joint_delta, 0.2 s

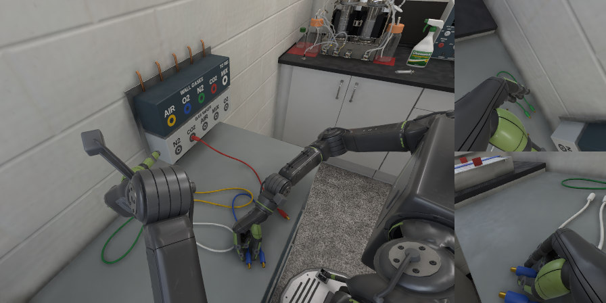R joints 56 8 -86 92 62 -33 53, 332 226 13, -49 53 -70, 73 69 1, 4, tips 16 33 125, 16 60 126, 6 43 74, -9 41 66, -21 39 60. L joints 59 70 -24 110 -111 82 -49, 532 360 342, 69 -62 -37, -37 -74 56, 96, tips 15 12 123, 21 -106 124, 4 -106 125, -13 -107 122, -28 -104 102. Torso joints 418. Base. Camera 158 482 694, 51 -55 -66, -76 -65 -4

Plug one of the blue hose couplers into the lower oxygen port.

R502500500502499491504496t500518493i503479492m500500497r499500497l501500497 L501500500500500500500500
